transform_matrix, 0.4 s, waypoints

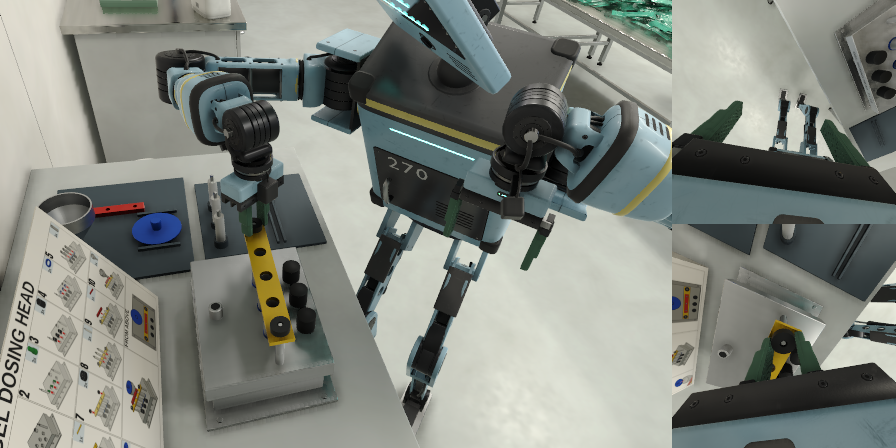R 408 -224 986, 0 1 -100, -100 9 0, 31. L 361 176 1122, -1 0 -100, 0 -100 0, 110. Base. Camera 964 227 1612, -67 -34 -65, -51 85 8
right matrix: -0.089 -0.996 -0.003 0.408 -0.996 0.089 0.009 -0.224 -0.008 0.004 -1.000 0.986; gripper: 0.031
left matrix: 1.000 0.001 -0.008 0.361 0.001 -1.000 0.001 0.176 -0.008 -0.001 -1.000 1.122; gripper: 0.110
base: 0.000 0.000 0.000

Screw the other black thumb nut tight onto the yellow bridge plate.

right matrix: 0.069 -0.998 0.008 0.409 -0.998 -0.069 0.009 -0.224 -0.008 -0.008 -1.000 0.986; gripper: 0.046
left matrix: 1.000 0.001 -0.009 0.361 0.001 -1.000 0.002 0.175 -0.009 -0.002 -1.000 1.122
